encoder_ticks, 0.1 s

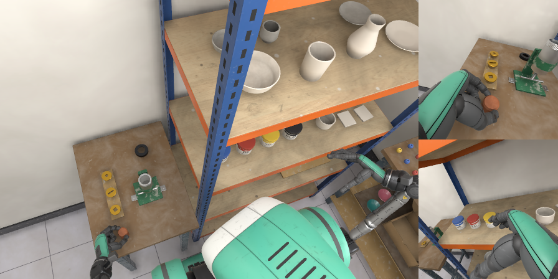R joints -3 29 85 125 -67 115 -149, 209 -406 1136, 18 81 -56, 98 -14 12, 96, tips 15 -12 123, 21 106 124, 4 106 125, -13 107 122, -28 104 102. L joints -46 24 34 130 76 -40 17, 332 323 851, 31 -66 -68, -91 -42 0, 17, tips 15 -24 124, 15 -70 125, 6 -43 69, -10 -40 61, -21 -39 55. Torso joints 265. Camera 29 196 2058, 41 -24 -88, -36 -93 8
2013,2382,3019,3472,1286,3356,354,96,15,-12,123,21,106,124,4,106,125,-13,107,122,-28,104,102,1527,2322,2437,3527,2912,1591,2239,17,15,-24,124,15,-70,125,6,-43,69,-10,-40,61,-21,-39,55,265

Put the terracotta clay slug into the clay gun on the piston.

2013,2382,3019,3472,1286,3356,354,96,15,-12,123,21,106,124,4,106,125,-13,107,122,-28,104,102,1527,2322,2436,3530,2909,1590,2242,2,15,-36,121,16,-58,122,6,-43,67,-10,-40,59,-21,-39,54,265
